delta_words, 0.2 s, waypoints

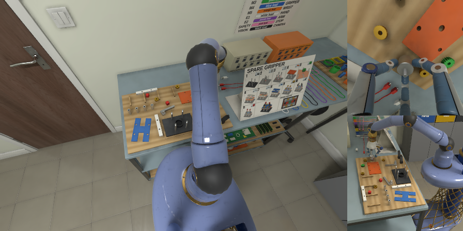R 219 676 630, 0 100 0, -42 0 91, 35, tips 0 -26 146, 22 13 146, -22 13 146. Base. Head -15 57. Camera 728, 0 84 54, 100 0 0

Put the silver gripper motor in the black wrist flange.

R right 0 close 19t500517493i479488489m520488489 B500500500
